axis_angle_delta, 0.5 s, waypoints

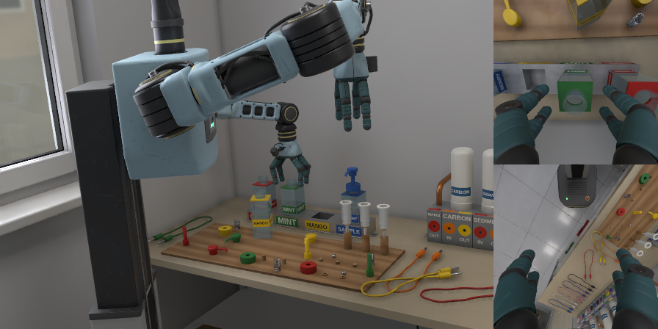R 411 -17 1256, 0 0 -100, 0 100 0, 112, tips 19 -66 131, 19 66 131, -19 66 131, -19 -66 131. L 301 661 949, 1 -1 -100, -82 57 -1, 75, tips 19 46 131, 19 -46 131, -19 -46 131, -19 45 131. Base. Camera 234 -1265 1482, -4 97 -24, 100 2 -8

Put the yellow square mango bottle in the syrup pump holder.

right position: -0.1 0.0 0.0; rotation: 0.71 -0.69 -0.13 0.1
left position: -6.1 -7.8 4.0; rotation: -0.01 0.05 1.00 18.5; gripper: 7.5; thumb: 0.0 0.1 0.0; index: 0.0 0.0 0.0; middle: 0.0 -0.1 0.0; ring: 0.0 0.1 0.0
base: 0.0 0.0 0.0
